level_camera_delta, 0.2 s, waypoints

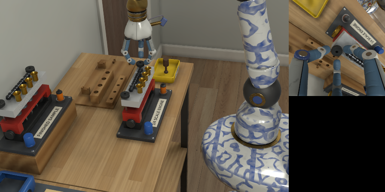R -50 709 1168, 0 100 0, -11 0 -99, 34, tips 0 -25 146, 22 12 147, -22 13 147. Base. Camera 872, -3 60 80, 100 5 0

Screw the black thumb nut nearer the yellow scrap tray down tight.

R500497500500471500491t500504500i497499499m503498499
